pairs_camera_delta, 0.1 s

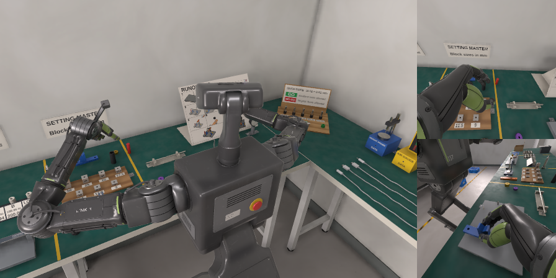R 123 60 1328, 33 94 -2, -84 29 -46, 11, tips 15 29 125, 24 55 125, 6 54 125, -10 43 56, -22 42 51. L -378 -17 1151, 44 38 82, 71 41 -57, 40, tips 15 -19 124, 24 -74 126, 6 -75 125, -10 -40 67, -21 -39 59. Base. Camera 882, 2 -82 -57

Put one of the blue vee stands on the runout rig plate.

R: position x=-1 y=+1 z=-3 rotation rx=-0.5 ry=-0.4 rz=+0.1 grip=-11 thumb thumb_x=+2 thumb_y=+16 thumb_z=-4 index index_x=-2 index_y=-7 index_z=-3 middle middle_x=+0 middle_y=-8 middle_z=-4 ring ring_x=+1 ring_y=-1 ring_z=+0 little little_x=+1 little_y=-1 little_z=+1 | L: position x=+0 y=+0 z=+0 grip=-1 thumb thumb_x=+0 thumb_y=+0 thumb_z=+0 index index_x=+0 index_y=+0 index_z=-1 middle middle_x=+0 middle_y=+0 middle_z=+0 ring ring_x=+0 ring_y=+0 ring_z=+0 little little_x=+0 little_y=+0 little_z=+0 | base forward=+0 left=+0 turn_left=+0.0
